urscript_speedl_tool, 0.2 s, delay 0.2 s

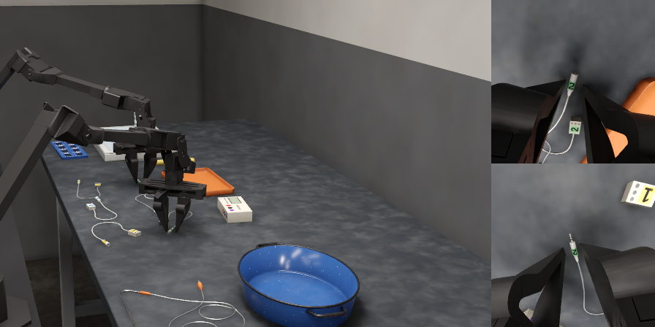R -157 637 1766, -1 100 1, -97 -2 23, 21. L -275 635 2142, -4 100 1, 89 3 45, 21. Camera 649, 0 26 96, 100 -2 0

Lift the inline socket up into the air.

speedl(in_tool([0.000, 0.000, 0.000, 0.00, 0.00, 0.00]), a=5) # right
rq_move(172) # right
speedl(in_tool([0.000, 0.001, 0.002, 0.00, 0.00, 0.00]), a=5) # left
rq_move(198) # left
